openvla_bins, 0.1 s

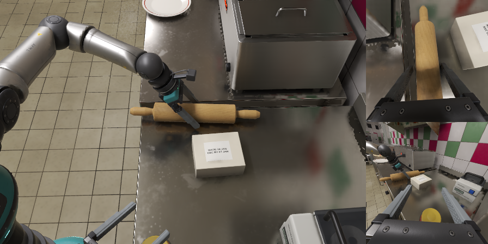R -72 197 669, 63 -46 62, 76 50 -41, 80. L 38 -26 1033, 55 52 66, -4 80 -60, 76. Camera 829, -1 -61 -80

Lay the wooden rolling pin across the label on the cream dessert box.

128 128 128 128 128 128 255 128 128 128 128 128 128 242
